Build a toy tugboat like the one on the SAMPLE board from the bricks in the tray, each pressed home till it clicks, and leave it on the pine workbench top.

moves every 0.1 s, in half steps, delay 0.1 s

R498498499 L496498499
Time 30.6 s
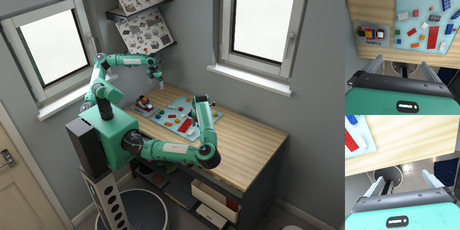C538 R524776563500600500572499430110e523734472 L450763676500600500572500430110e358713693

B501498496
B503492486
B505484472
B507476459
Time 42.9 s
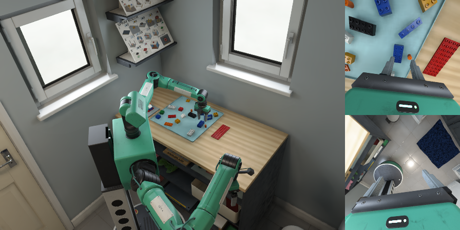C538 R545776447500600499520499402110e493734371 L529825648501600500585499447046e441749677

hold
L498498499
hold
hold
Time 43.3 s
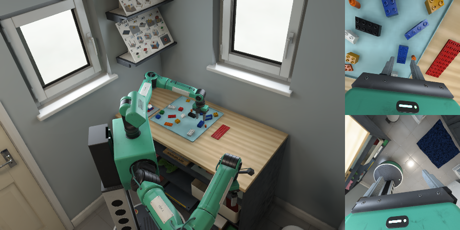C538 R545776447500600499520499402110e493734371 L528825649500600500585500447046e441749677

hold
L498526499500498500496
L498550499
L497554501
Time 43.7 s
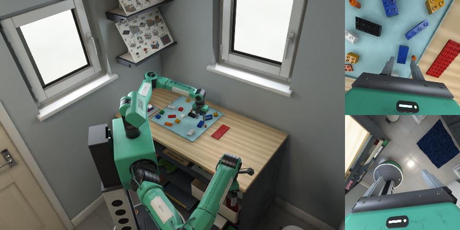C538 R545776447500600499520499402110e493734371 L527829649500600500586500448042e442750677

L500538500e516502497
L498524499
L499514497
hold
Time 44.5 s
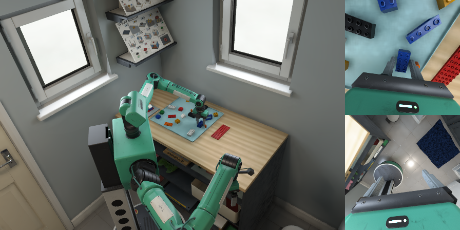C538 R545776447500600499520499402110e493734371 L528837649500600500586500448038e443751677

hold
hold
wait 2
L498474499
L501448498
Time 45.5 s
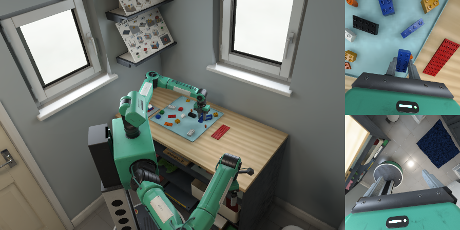C538 R545776447500600499520499402110e493734371 L533821645500600500585500447030e447747676

L585508429500514500500e611482459
L584524431500516500500
L576540437500516500500
L564550448499514497500
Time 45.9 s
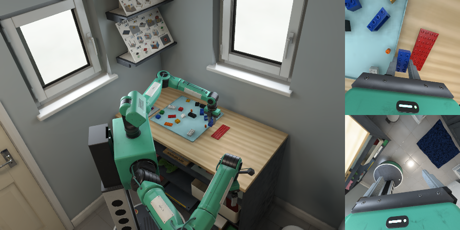C538 R545776447500600499520499402110e493734371 L551826631499600501579501438030e469745667

L539548467499512497500
L518540485501508498500
L503522497
hold
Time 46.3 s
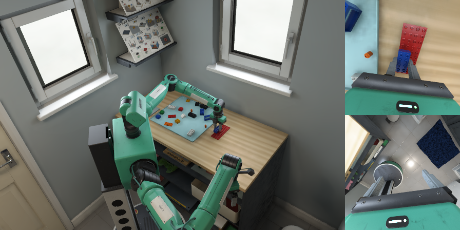C538 R545776447500600499520499402110e493734371 L557834626500600501575501434030e476749663

L497498501498500499500
hold
hold
hold
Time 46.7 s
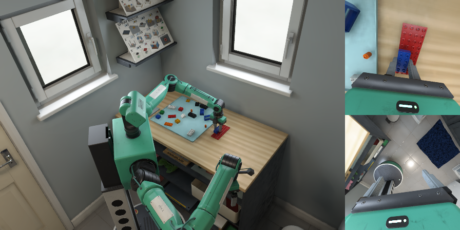C538 R545776447500600499520499402110e493734371 L557834626500600500575500434030e476750663

hold
hold
L496500501
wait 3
L498500499
L498502499
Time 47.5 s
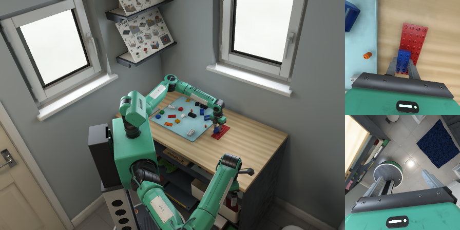C538 R545776447500600499520499402110e493734371 L556835626500600500575500434030e475750663

L498502499
L498502499
L498504499
L498506499
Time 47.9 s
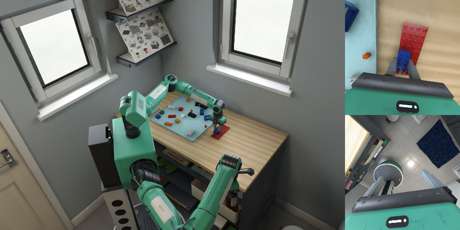C538 R545776447500600499520499402110e493734371 L556836626500600500575500434030e476750663

L499508502
L499512502
L497518501e508502494
L497524501
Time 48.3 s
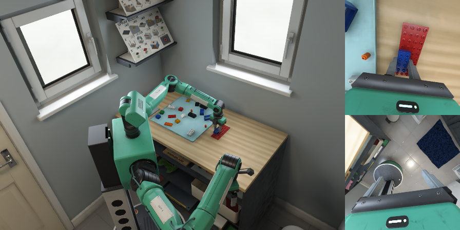C538 R545776446500600500520500402110e493734371 L556836626500600500575500434030e476750663

L497526501
hold
hold
L497508501
L497498501500500500510
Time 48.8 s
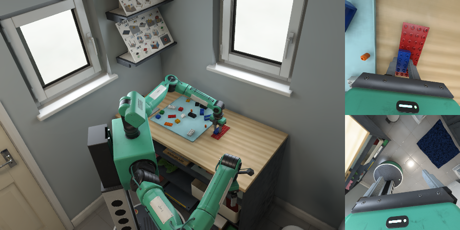C538 R545776446500600499520499402110e493734371 L556837626500600500575500434030e476750663

L497496501
hold
hold
L498492499
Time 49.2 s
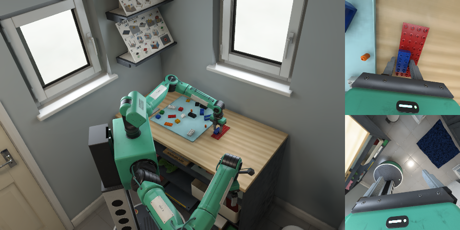C538 R545776447500600499520499402110e493734371 L556837626500600500575500434040e476750663

L498474499500502500500
L496454505500506500537
L485440531500518500500
L474442559500530500500
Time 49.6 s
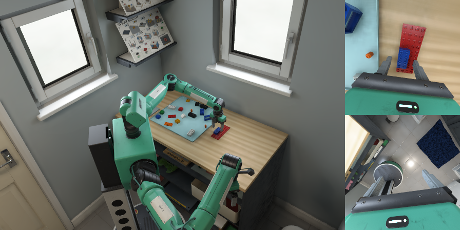C538 R545776446500600499520500402110e493734371 L555827630500600500569500427077e473747665

L466460583500536500500e446488528
L461482597500538500500e442496529
L460496600500538500500e440506528
L458500600500538500500e447512525
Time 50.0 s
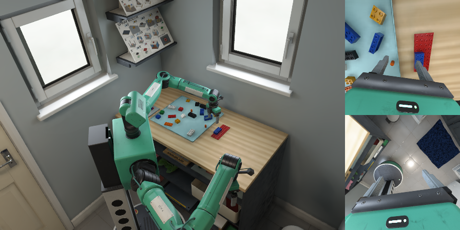C538 R545776447500600499520499402110e493734371 L548824647501600500550500413077e460746671

L460502600500540500500e446512522
L460502600500540500500e452510518
L459504598500540500500
L459504596502540501500
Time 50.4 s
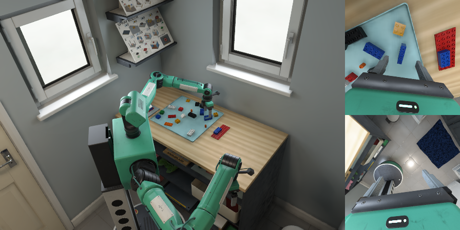C538 R545776447500600499520499402110e493734371 L539825670501600499520499402077e448749675

L462508593502540501500
L465514585500538500500
L476520557500536500500
L485522531500534500500
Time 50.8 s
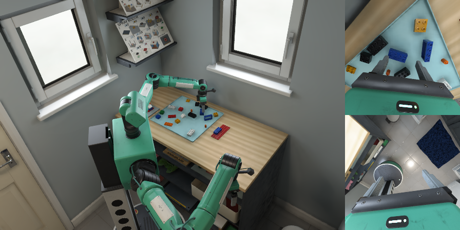C538 R545776447500600499520499402110e493734371 L533827685500600499496499400077e442752677

L494514511502522501500
L497504501
hold
hold
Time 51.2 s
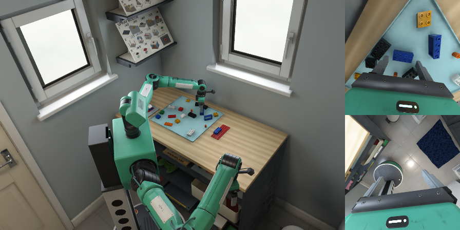C538 R545776447500600499520499402110e493734371 L533830686500600500486500401077e442753677

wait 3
L499496497
hold
L499498497
Le507494498
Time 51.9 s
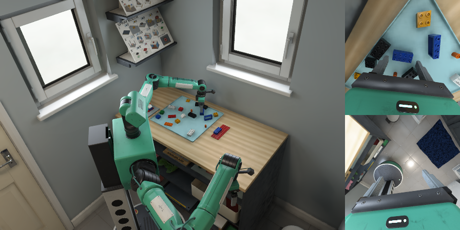C538 R545776447500600499520499402110e493734371 L533830686500600500486500401077e442753677

hold
L501508498
L501530498500502500500
L501540498
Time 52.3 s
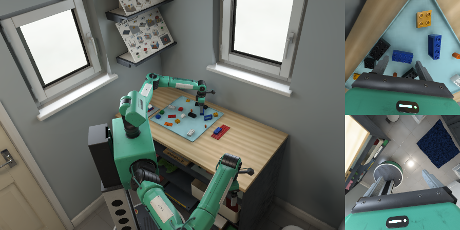C538 R545776447500600499520499402110e493734371 L533832686500600500486500401077e443753677

L500532500
L500516500
hold
hold
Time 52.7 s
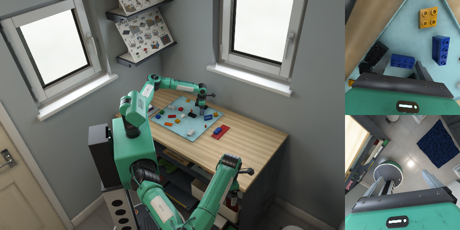C538 R545776447500600499520499402110e493734371 L533837686500600500486500401077e444754677

L498498499498500499472
L498498499
hold
hold
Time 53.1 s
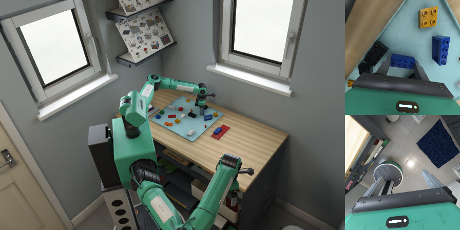C538 R545776447500600499520499402110e493734371 L533837686500600499486499401062e444754677

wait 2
L498474499
L499448496
L508428477501504498500e498478499
L517426457502506501500e512474496
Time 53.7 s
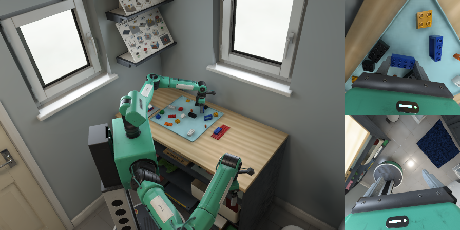C538 R545776447500600499520499402110e493734371 L534829685501600499485499401062e443752677

L529444432502510501500e530476491
L538470413500516500500
L541490404500522500500
L541496402500524500500
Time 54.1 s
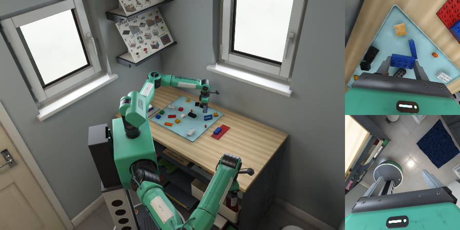C538 R545776447500600499520499402110e493734371 L543821666500600500472500404062e449748675

L539500401500526500500e562492479
L539504403498528499500e561490476
L541506404498530499500
L541510404500530500500
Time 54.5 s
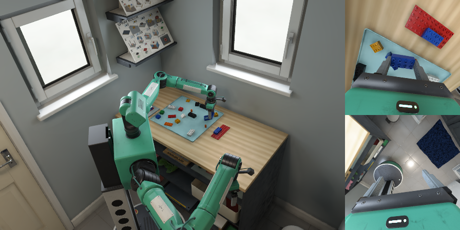C538 R545776447500600499520499402110e493734371 L550822648500600500456500410062e461747671

L541512404500528500500
L540514406498526499500e570502462
L538516412498524499500e566502461
L533518420500520500500e561508462
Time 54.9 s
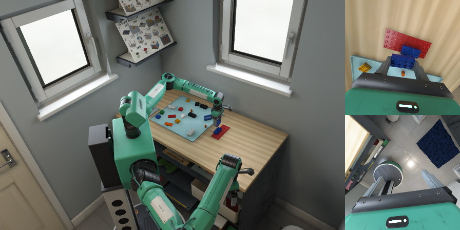C538 R545776447500600499520499402110e493734371 L559826629499600499439499421062e475747664

L524520443501514498500e546508469
L511522468501508498500e527512482
L504512489e514506490
L499502497498502499500e506502496
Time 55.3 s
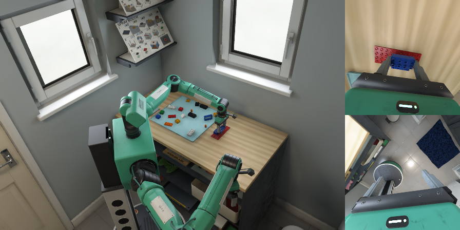C538 R545776447500600499520499402110e493734371 L563830620500600500434500425062e481749659

Le503506499
L497498501
hold
hold
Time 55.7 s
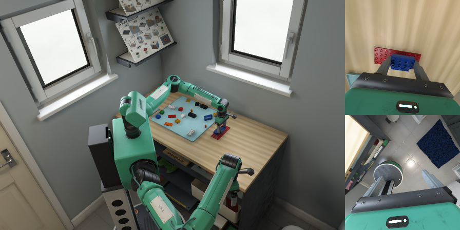C538 R545776447500600499520499402110e493734371 L563830621500600499433500426062e481749660

hold
L497498501
L497498503
hold
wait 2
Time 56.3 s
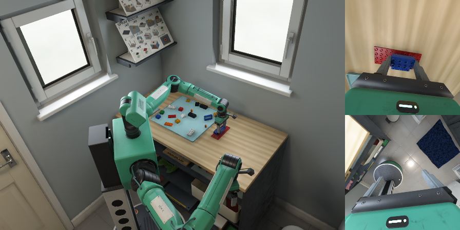C538 R545776447500600499520499402110e493734371 L562830621500600499433500425062e481749660

L499506497
L499512496502500501500
L499516497
L500514500
L497514501
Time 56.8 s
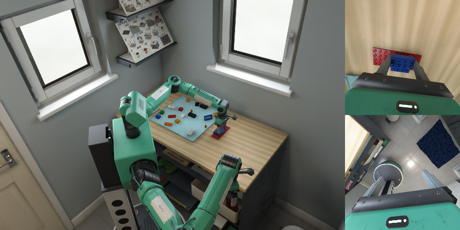C538 R545776446500600499520499402110e493734371 L563833620500600500433500425062e482751659

L496512501
L495510503
L497506501
L497504501
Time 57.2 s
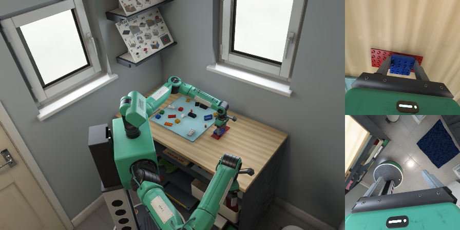C538 R545776447500600499520499402110e493734371 L562835621500600500433500425062e482752659

L498504499
L498508499
L498512499
L498520499
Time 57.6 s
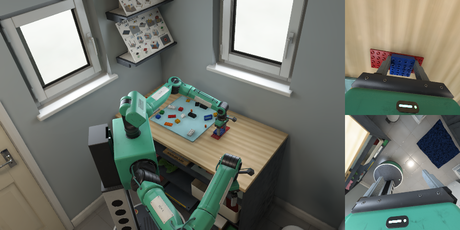C538 R545776446500600499520499402110e493734371 L562836621500600500433500425062e482752659

L497524501e508508494
L497524501e506506496
hold
hold
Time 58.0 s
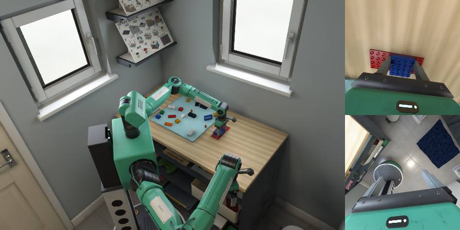C538 R545776446500600500520500402110e493734371 L562837621500600500433500425062e482752659

hold
L497508501
L498500499500500500510
L498496499
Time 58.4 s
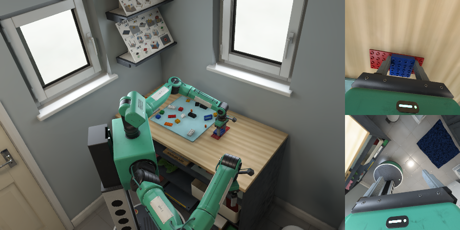C538 R545776446500600499520499402110e493734371 L562837621500600500433500425071e482752659

hold
hold
L496492501
L497476501500502500500
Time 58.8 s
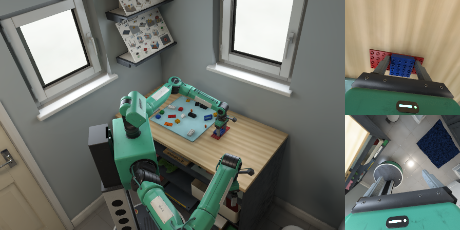C538 R545776446500600499520499402110e493734371 L562836621500600500433500425072e482752659

L497458503500506500505
L486446516500516500500
L470448532500528500500e465476522
L457464547500536500500
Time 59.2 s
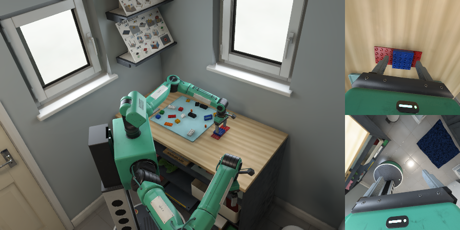C538 R545776446500600499520499402110e493734371 L559826625500600500423500436077e477748662

L449480557500538500500
L448492561500538500500
L448496561500538500500
L447500558500540500500
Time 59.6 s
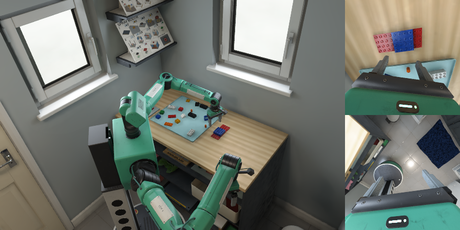C538 R545776447500600499520499402110e493734371 L548824637500600500409500459077e465748669

L446500560500540500500e443502525
L447498558500540500500
L449498559500538500500
L446500560499540502500
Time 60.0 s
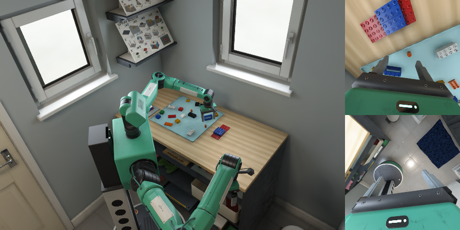C538 R545776447500600499520499402110e493734371 L538824649500600500401500487077e451749675

L449500559499540502500
L447500558500540500500
L447500558500540500500
L447500558500540500500
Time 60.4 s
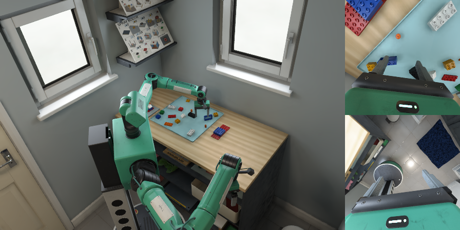C538 R545776447500600499520499402110e493734371 L528825660500600500401500512077e438752678

L449500559500540500500e447506507
L449502559500540500500e447504506
L449504557500538500500
L454512548500538500500
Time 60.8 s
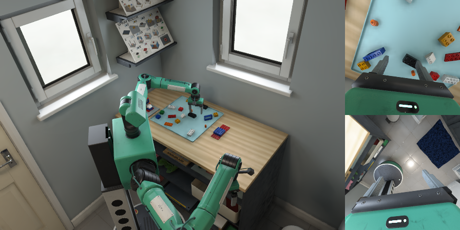C538 R545776447500600499520499402110e493734371 L518825673500600500408500540077e426753679

L464516538500538500500
L477518524500536500500
L488516511502534501500
L497508503502522501500
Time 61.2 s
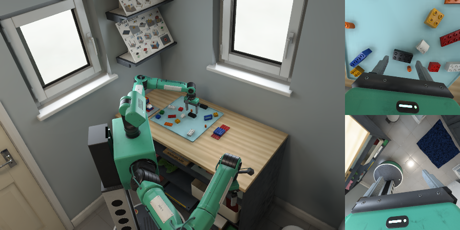C538 R545776447500600499520499402110e493734371 L513829678500600500422500562077e421755679

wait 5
L499498497
hold
hold
L499498497
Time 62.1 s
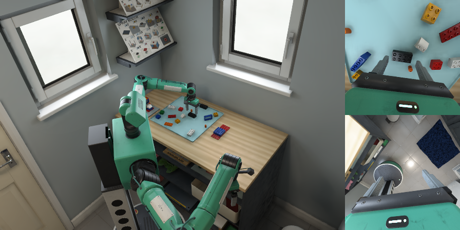C538 R545776447500600499520499402110e493734371 L513830678500600500424500565077e421755679

hold
L499500497
L499520497
L499538497499500497500
L499538497
L498524499
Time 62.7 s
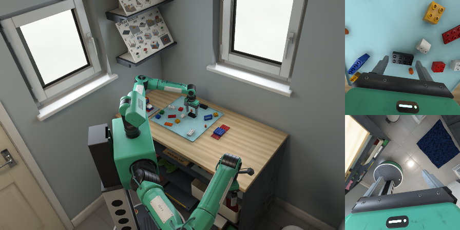C538 R545776447500600499520499402110e493734371 L513835678500600500424501565077e422756679

L499510497500500500500
hold
hold
L498498499500500500472
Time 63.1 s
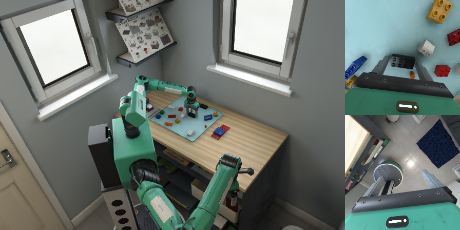C538 R545776447500600499520499402110e493734371 L513837678500600499424501565077e423756679

hold
hold
hold
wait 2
L498474499
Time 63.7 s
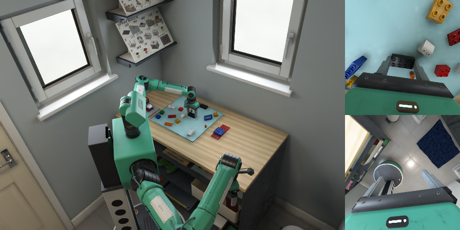C538 R545776447500600499520499402110e493734371 L513837678500600499424501565062e423756679

L499448496
L510428478
L524426455e524480498
L540448431
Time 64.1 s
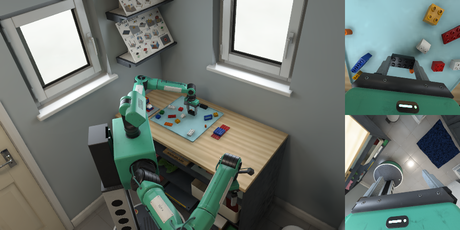C538 R545776447500600499520499402110e493734371 L515825674501600499424501565062e423754679

L551472416
L555492407500502500500
L555496407
L553500406e584480484
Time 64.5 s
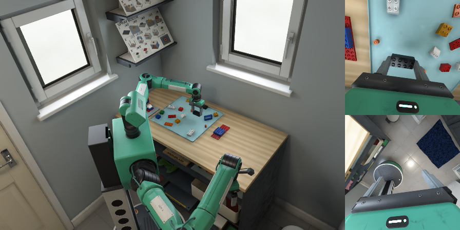C538 R545776447500600499520499402110e493734371 L525822658500600500424500565062e437751678

L553502406
L555504407500502500500
L555510407
L554512408
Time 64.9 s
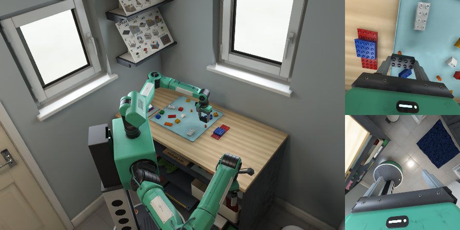C538 R545776447500600499520499402110e493734371 L538823636500600500425500566062e455748673

L553512410e589498462
L550514413e583496460
L546518420501502498500e577500458
L532522443e558506467
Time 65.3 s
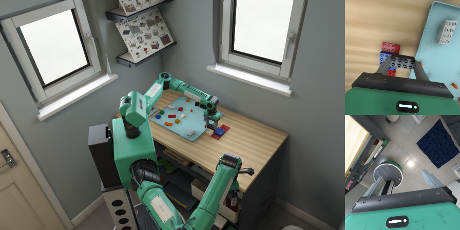C538 R545776447500600499520499402110e493734371 L548826620500600500425500566062e472748666

L517520468
L506512489
hold
hold
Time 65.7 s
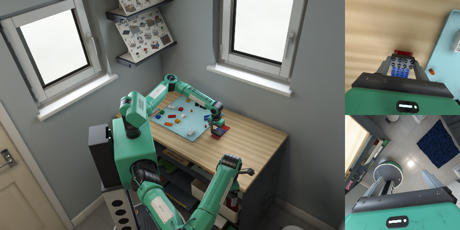C538 R545776447500600499520499402110e493734371 L552830614500600500425500567062e476749663

hold
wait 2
L497498503
hold
hold
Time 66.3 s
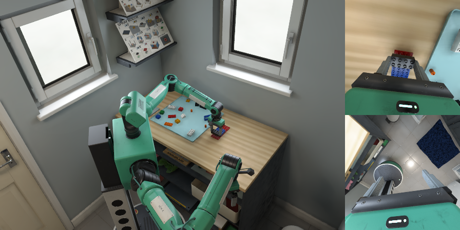C538 R545776446500600499520499402110e493734371 L552830614500600500425500567062e476749663

hold
L496504499
L494512498
L494516500
